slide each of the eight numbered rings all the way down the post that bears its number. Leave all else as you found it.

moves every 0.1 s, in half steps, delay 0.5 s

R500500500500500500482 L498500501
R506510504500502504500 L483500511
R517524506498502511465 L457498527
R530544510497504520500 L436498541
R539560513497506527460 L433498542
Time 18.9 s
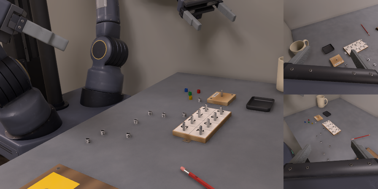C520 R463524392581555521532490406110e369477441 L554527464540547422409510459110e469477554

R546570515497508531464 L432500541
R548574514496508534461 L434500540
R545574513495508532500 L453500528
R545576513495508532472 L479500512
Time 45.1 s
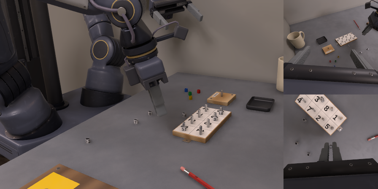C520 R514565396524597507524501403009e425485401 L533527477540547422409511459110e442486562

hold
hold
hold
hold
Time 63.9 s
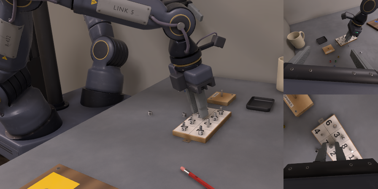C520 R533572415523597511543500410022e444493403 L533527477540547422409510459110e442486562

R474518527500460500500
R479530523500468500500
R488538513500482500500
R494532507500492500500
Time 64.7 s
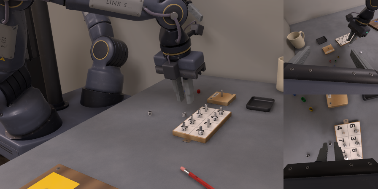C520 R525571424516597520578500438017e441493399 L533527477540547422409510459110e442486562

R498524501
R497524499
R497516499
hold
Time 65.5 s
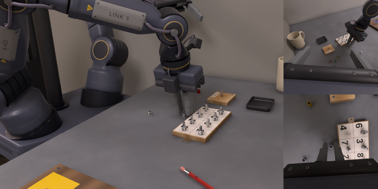C520 R525578424516597520579500439017e443495398 L533527477540547422409510459110e442486562

hold
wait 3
R498488501
R498470501500500500497
R504450500500504500497
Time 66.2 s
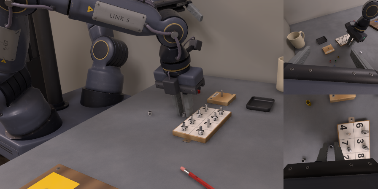C520 R525578424516597520579500439009e443495398 L533527477540547422409510459110e442486562

R515438499500514500497
R525446499500524500500e505492513
R534468500500530500500
R540490498500532500500
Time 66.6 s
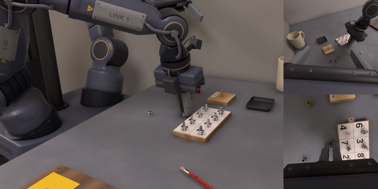C520 R525576424516597520579500439009e442494399 L533527477540547422409510459110e442486562

R542500497500536500500
R533510498499532498500
R525520499499524498500
R515520499500514500500
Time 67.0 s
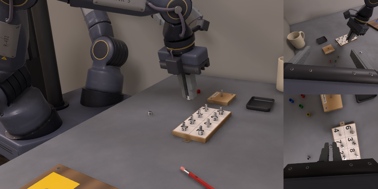C520 R530566424519597518569500427009e443492402 L533527477540547422409510459110e442486562

hold
hold
R498498501499500498500
R498498501
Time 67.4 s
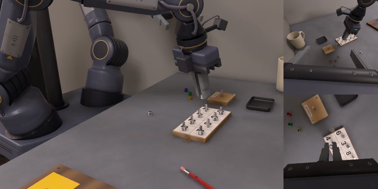C520 R538568423522597513550500414009e449494406 L533527478540547422409510459110e442486562

hold
R498500501
R498504501
R497508499
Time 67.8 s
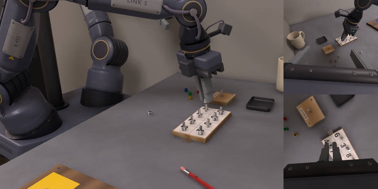C520 R539569423522597513548500412009e450494406 L533527478540547422409510459110e442486562

R496510500
R496514501
R498518501
R498518501
R498516501
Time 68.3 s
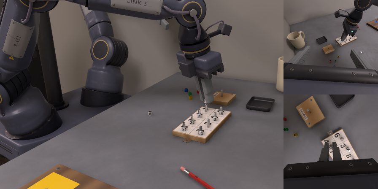C520 R539570423523597512548500412009e450495406 L533527477540547422409510459110e442486562

R498510501
hold
hold
R498500501500500500513
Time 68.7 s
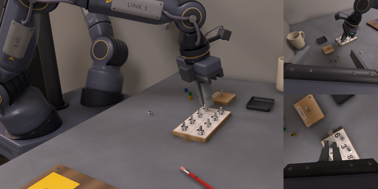C520 R539574423522597512548500412009e451495406 L533527477540547422409510459110e442486562

hold
hold
hold
R496494500
R496480500
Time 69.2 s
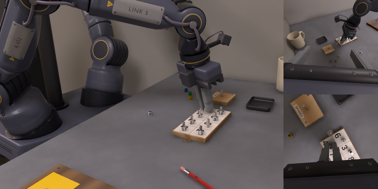C520 R539575423523597512548500412009e451496406 L533527478540547422409510459110e442486562

R492462501
R472452506
R447450512e447466496
R422466514
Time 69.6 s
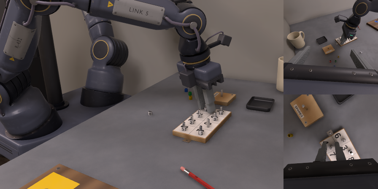C520 R539575423522597512548500412022e451496406 L533527477540547422409510459110e442486562

R408486516500498500500
R404498517
R405504519
R415518517
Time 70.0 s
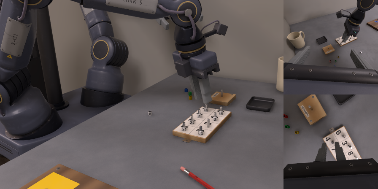C520 R533567424523597512548500412022e444491406 L533527478540547422409510459110e442486562

R430532513
R458536507
R482532503
R494520502
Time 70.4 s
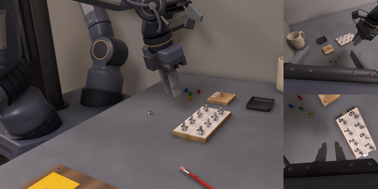C520 R513566428523597512549500413022e427482406 L533527477540547422409510460110e442486562

R498506501
hold
hold
hold
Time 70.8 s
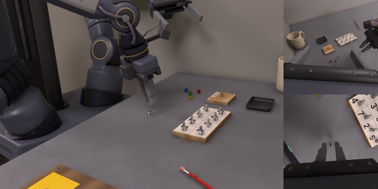C520 R503573429523597513549500413022e422480407 L533527478540547422409510459110e442486562

R500512500
R500524500500500500495
R498524501
R498516501
R498508501
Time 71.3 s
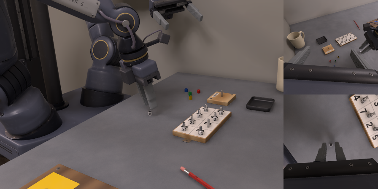C520 R503574430522597513549500413022e422481407 L533527477540547422409510459110e442486562

hold
hold
R498498501500500500490
hold
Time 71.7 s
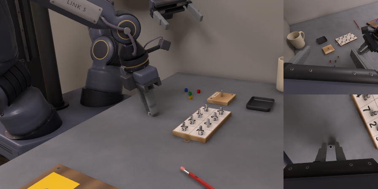C520 R503578429522597513549500413017e425482406 L533527478540547422409510459110e442486562

hold
hold
R498496501500500500497
R498478501500500500497e488500496
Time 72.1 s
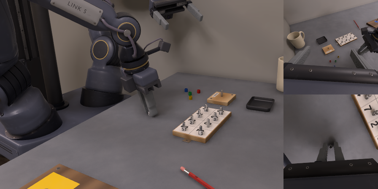C520 R503579429522597513549500413009e425482406 L533527478540547422409510459110e442486562

R501456497500500500497
R517442483500502500497
R537436467499506498500
R558458448500510500500
R572482435500512500500
R580498427500512500500
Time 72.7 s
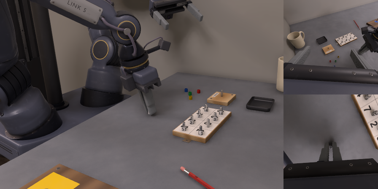C520 R503575430522597513549500413009e423481406 L533527477540547422409510459110e442486562

R578500428500512500500
R576504431500512500500e562542479
R570508435499510498500e559544480
R549516454499508498500e544534486
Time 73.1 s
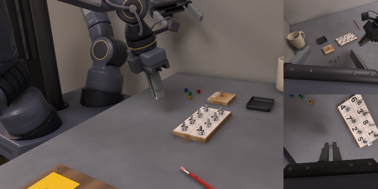C520 R513565421523597512544500410009e428483405 L533527478540547422409511459110e442486562

R526522473e525522493
R509514490e511510496
R501504497499502498500e502504499
Re498500501
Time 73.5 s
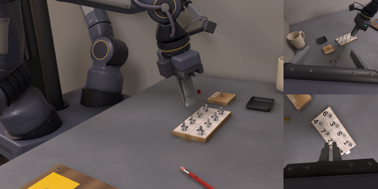C520 R530566406523597510537501407009e441492401 L533527477540547422409511459110e442486562

hold
hold
hold
R498502501
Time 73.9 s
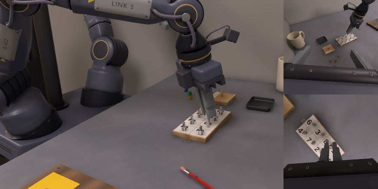C520 R535569401524597509534501406009e445495400 L533527477540547422409510459110e442486562

R498506501
R498510501
R498512501
R498516501
R498520501
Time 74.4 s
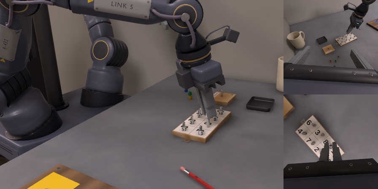C520 R535569401525596509533500406009e444495400 L533527477540547422409510459110e442486562

R498518501
R498514501
hold
hold
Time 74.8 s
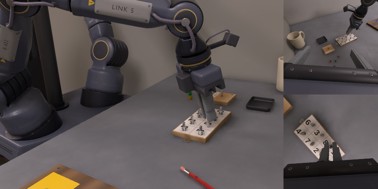C520 R535572401525597509533500406009e445496399 L533527477540547422409510459110e442486562

hold
R498498501500500500513
hold
hold
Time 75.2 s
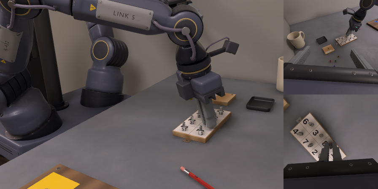C520 R535576401525597509533500406009e446497399 L533527477540547422409510459110e442486562

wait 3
R498490501
R498474501
R494452502
R489434504
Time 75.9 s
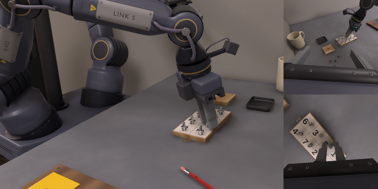C520 R535576401525597509533500406022e446497399 L533527477540547422409510459110e442486562

R473426508
R456424514
R443432519e443462508
R441442520e441466507
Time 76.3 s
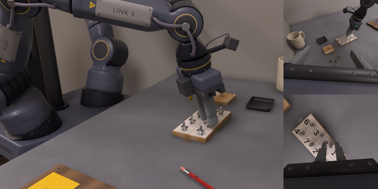C520 R535570401525597509533500406022e445495400 L533527477540547422409510459110e442486562

R448456515e450474508
R462470512
R478482508
R489492504
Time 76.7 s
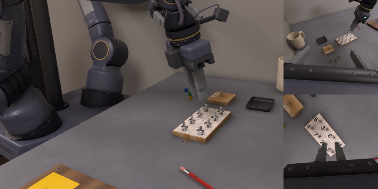C520 R527555404525596509533500406022e435488402 L533527478540547422409510459110e442486562

hold
hold
hold
hold
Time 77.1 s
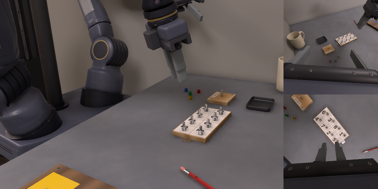C520 R519548406525596509533500406022e427483404 L533527477540547422409510459110e442486562

hold
hold
hold
hold
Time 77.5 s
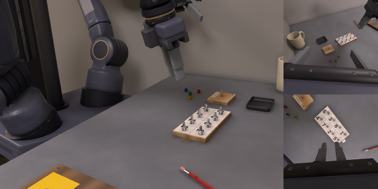C520 R519548406525597509533500406022e426483404 L533527477540547422409510459110e442486562

hold
hold
hold
hold
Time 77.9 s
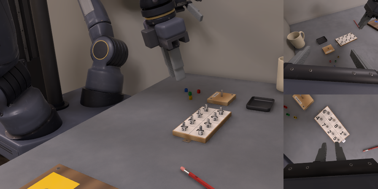C520 R519548406525597509533500406022e426483404 L533527477540547422409510459110e442486562

done
